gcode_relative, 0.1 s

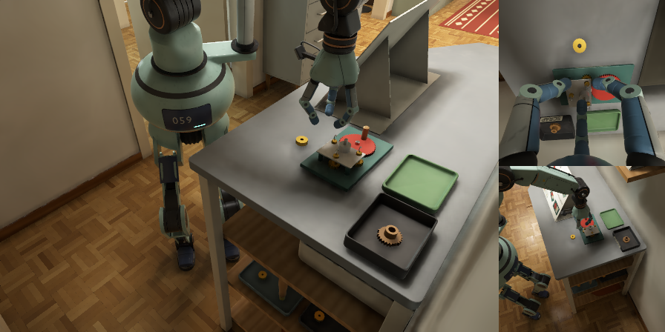R 371 294 102, 0 0 -100, -1 100 0, 38, tips 0 -27 146, 24 13 146, -23 13 146. Base. Camera 958 10 510, -74 14 -65, 20 98 -1

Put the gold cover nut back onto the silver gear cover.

G91 G1 X-12.2 Y-8.7 Z-7.9 A0.1 B-0.1 C6.6 S37.9
